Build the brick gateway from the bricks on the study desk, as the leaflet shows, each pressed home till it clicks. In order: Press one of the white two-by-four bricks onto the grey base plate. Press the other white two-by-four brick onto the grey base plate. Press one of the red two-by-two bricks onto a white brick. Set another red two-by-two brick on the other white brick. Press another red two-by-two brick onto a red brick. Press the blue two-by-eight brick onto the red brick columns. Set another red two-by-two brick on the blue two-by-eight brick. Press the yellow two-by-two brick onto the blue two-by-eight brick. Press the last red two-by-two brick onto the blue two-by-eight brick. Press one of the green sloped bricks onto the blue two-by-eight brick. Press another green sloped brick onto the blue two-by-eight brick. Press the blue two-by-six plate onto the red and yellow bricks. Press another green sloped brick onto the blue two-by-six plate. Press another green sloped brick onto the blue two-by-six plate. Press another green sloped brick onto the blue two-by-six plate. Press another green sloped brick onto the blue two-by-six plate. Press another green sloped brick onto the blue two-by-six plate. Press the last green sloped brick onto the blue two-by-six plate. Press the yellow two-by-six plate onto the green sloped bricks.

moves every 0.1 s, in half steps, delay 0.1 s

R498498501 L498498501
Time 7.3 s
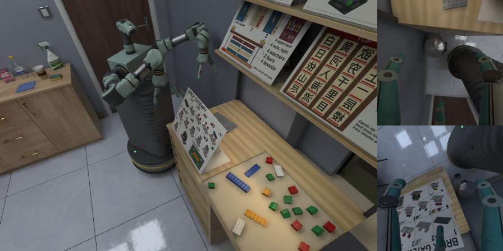C543 R448668492500600500550500587142t500418647i571541647m429541647e396633451 L511677564500600500449500414142t500582647i571459647m429459647e506629633

R498494501 L498494501
R498482501e503486500 L498482501e502486496
R497466503e503468500 L498466501e502470496
R497446503e503450500 L498446501e500452497
R497434503e501440502 L497434503e499440496
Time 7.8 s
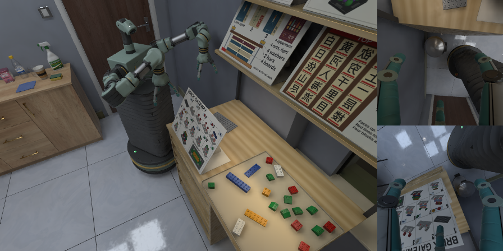C543 R448666492500600500550500587142t500418647i571541647m429541647e396631451 L511675564500600500449500414142t500582647i571459647m429459647e506627633

R498430501e503436503 L497430503e499436496
R498432501e503436503 L498430501e499438496
R498438501e503442500 L498438501e501442494
R498438501e503442500 L498438501e501442494
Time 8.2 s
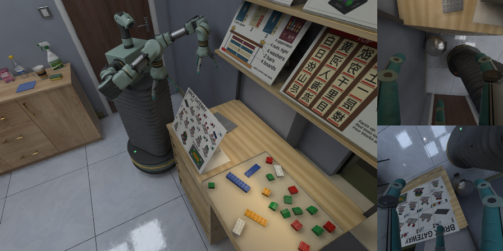C543 R447655492500600500550500587142t500418647i571541647m429541647e396621451 L511665564500600500449500414142t500582647i571459647m429459647e506617633

R498440501e503444500 L498440501e502442496
R498440501e503442500 L498440501e502442496
R497444503e503446500 L497444503e502446496
R497454503e503454497 L497456503e505454496
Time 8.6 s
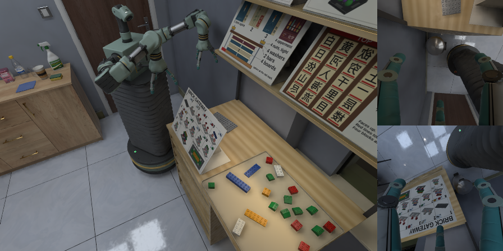C543 R448646492500600500550500587142t500418647i571541647m429541647e396611451 L511655564500600500449500414142t500582647i571459647m429459647e506607633

L497472503
R498486501
L498494501
hold
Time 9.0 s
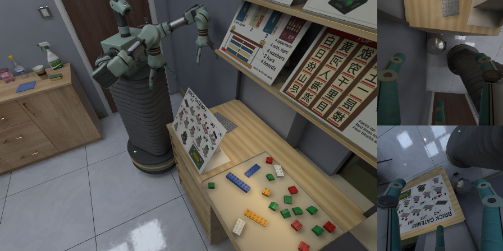C543 R447640492500600500550500587142t500418647i571541647m429541647e396605451 L511650564500600500449500414142t500582647i571459647m429459647e506601633

hold
hold
hold
B499495505
B498485515
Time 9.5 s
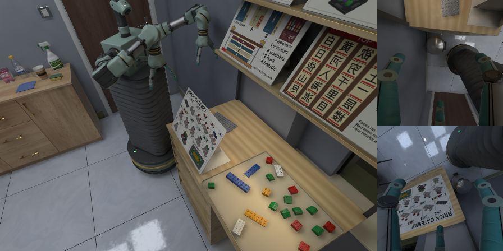C543 R447640492500600500550500587142t500418647i571541647m429541647e396605451 L511649564500600500449500414142t500582647i571459647m429459647e506601633

B496473527
B495461539
B494451548
B494444555
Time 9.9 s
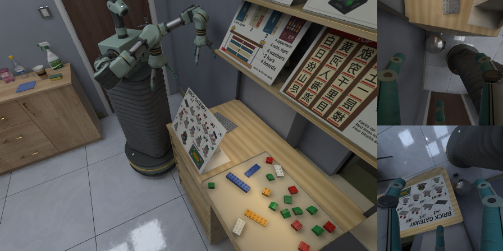C543 R448640489500600500544501590142t500418647i571541647m429541647e399605443 L506650566499600500456499410142t500582647i571459647m429459647e496601633

B494439560
B494437562
B494439561
B494443557
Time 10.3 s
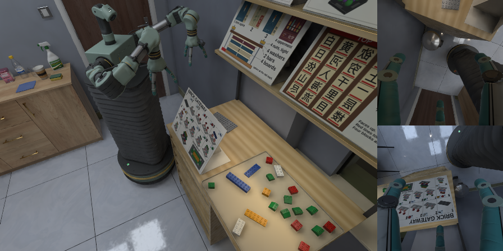C543 R449640480500600500527500596142t500418647i571541647m429541647e409605427 L493649565500600500472500404142t500582647i571459647m429459647e471601631

B494450551
B495458542
B496469531
B497481519
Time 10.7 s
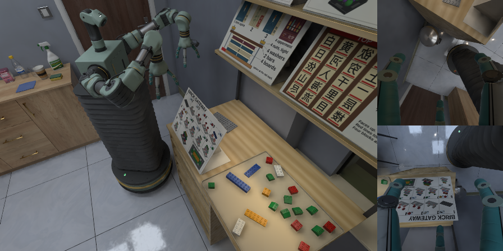C543 R452640472500600500513500599142t500418647i571541647m429541647e421605415 L482649563500600500487500401142t500582647i571459647m429459647e451601626

B499492508
B499493509
B498486521
B498475535
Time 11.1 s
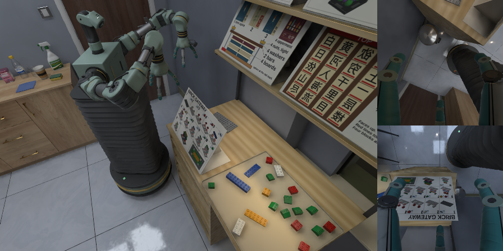C543 R453640472500600500508500600142t500418647i571541647m429541647e424605413 L480650564500600500491500400142t500582647i571459647m429459647e445601625

B497465547
L495494483 B497457558
B497452566
B497448572
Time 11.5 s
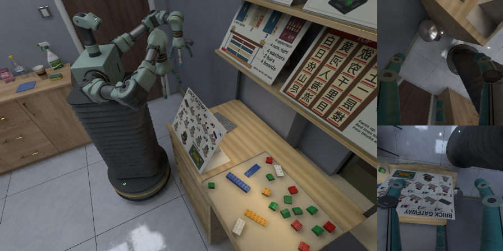C543 R457640472500600500495500600142t500418647i571541647m429541647e436605408 L471649566500600500504500400142t500582647i571459647m429459647e430601621

B497446576
B497445577
B497447574
B497450569
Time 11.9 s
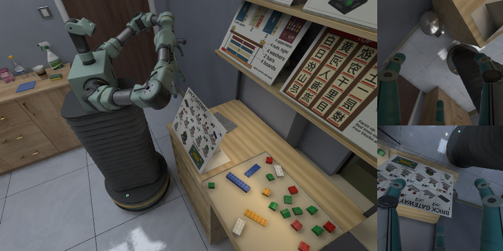C543 R465640473500600500473500596142t500418647i571541647m429541647e459605407 L458649568500600500526500404142t500582647i571459647m429459647e405601613

B497455562
B497461553
B498470541
B498480528
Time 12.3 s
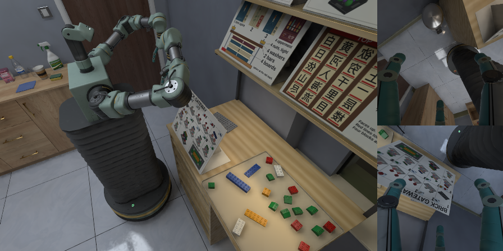C543 R472640474500600500456500590142t500418647i571541647m429541647e477605409 L447649566500600500544500410142t500582647i571459647m429459647e387601602

B499490515
B499495507
B496492508
B493485516
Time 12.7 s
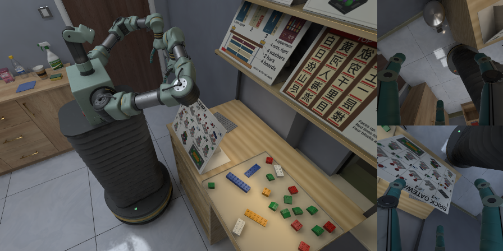C543 R474640476500600500451500587142t500418647i571541647m429541647e483605411 L444649566500600500549500413142t500582647i571459647m429459647e381601598

B489477525
B486469532
B483461539
B481455547
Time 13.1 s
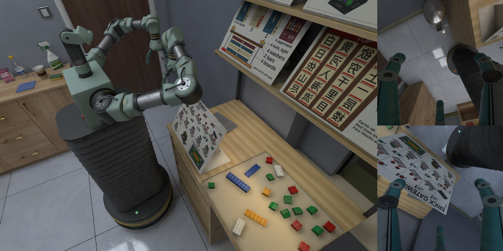C543 R473640474500600500445500583142t500418647i571541647m429541647e487605408 L437650562500600499555500416142t500582647i571459647m429459647e373601589

B479450554
B477445559
B476440562
B475437566
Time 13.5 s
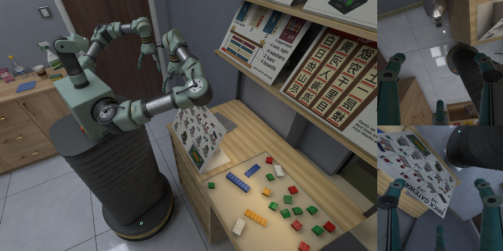C543 R474640468500600500433500574142t500418647i571541647m429541647e498605406 L425649550500600499567500426142t500582647i571459647m429459647e358601567

B474435568
B473433570
B473433570
B474434569
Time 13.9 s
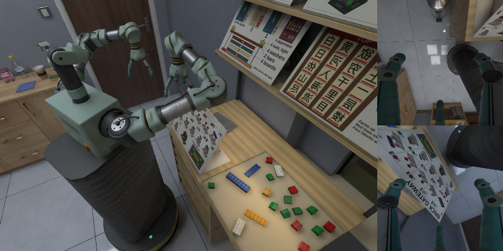C543 R477640461500600500419500559142t500418647i571541647m429541647e513605406 L413649532500600500580500440142t500582647i571459647m429459647e343601535

B474436567
B475438565
B476442561
B478447556
